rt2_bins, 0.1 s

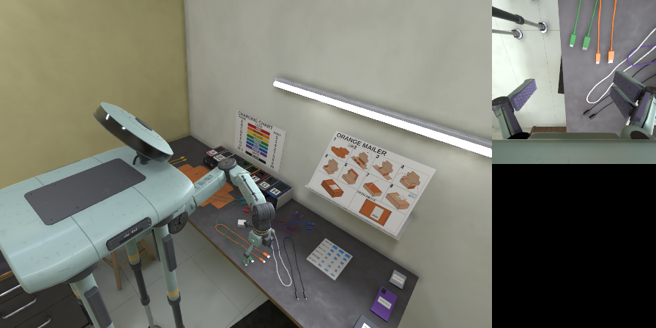R 423 -321 891, 0 0 -100, 99 -11 0, 120. Base. Camera -200 -668 1808, 68 49 -55, 62 -78 8

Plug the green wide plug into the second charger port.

0 128 128 128 128 128 128 0 139 140 124
